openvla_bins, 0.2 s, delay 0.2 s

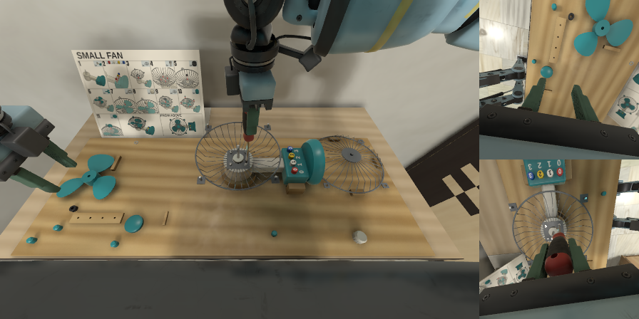R 22 -79 364, 1 58 82, 12 81 -57, 33. L -352 29 334, 0 58 81, 1 -81 58, 46. Base. Head 0 55. Camera 516, 0 -58 -82

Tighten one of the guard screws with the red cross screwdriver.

128 130 131 128 103 93 0 128 128 128 128 128 128 106 128 128 128 128 128
